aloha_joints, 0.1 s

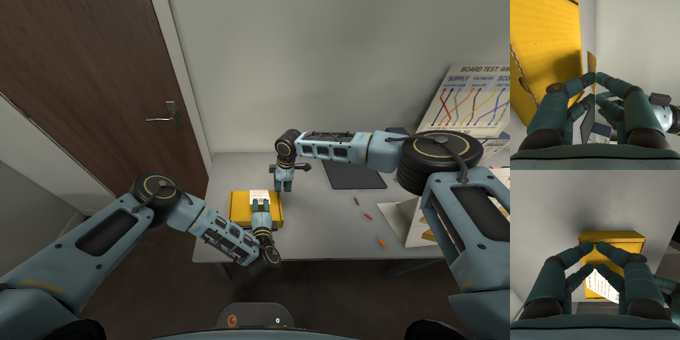R joints 92 21 -114 76 97 -68 -128, 532 -102 911, 0 0 -100, -100 -2 0, 3, tips 19 -10 131, 19 9 131, -19 10 131, -19 -10 131. L joints 71 1 -127 100 -1 -100 -52, 460 -19 905, 95 2 -31, 31 0 95, 0, tips 18 6 130, 19 -5 130, -19 -5 130, -19 6 130. Torso joints 760. Base. Head 0 48. Camera 133 0 1458, 67 0 -75, 0 -100 0
[1.246, 0.022, -2.225, 1.742, -0.013, -1.747, -0.915, 0.00, 0.018, 0.006, 0.130, 0.019, -0.005, 0.130, -0.019, -0.005, 0.130, -0.019, 0.006, 0.130, 1.600, 0.365, -1.990, 1.319, 1.702, -1.183, -2.235, 0.03, 0.019, -0.010, 0.131, 0.019, 0.009, 0.131, -0.019, 0.010, 0.131, -0.019, -0.010, 0.131, 0.760, 0.000, 0.000, 0.000, 0.002, 0.839]

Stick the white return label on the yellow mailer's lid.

[1.242, 0.020, -2.227, 1.735, -0.014, -1.743, -0.913, 0.00, 0.018, -0.007, 0.123, 0.019, 0.015, 0.118, -0.019, 0.016, 0.117, -0.019, -0.017, 0.117, 1.600, 0.365, -1.990, 1.319, 1.702, -1.183, -2.235, 0.02, 0.019, -0.010, 0.132, 0.019, 0.009, 0.131, -0.019, 0.010, 0.131, -0.019, -0.010, 0.131, 0.760, 0.000, 0.000, 0.000, 0.002, 0.839]
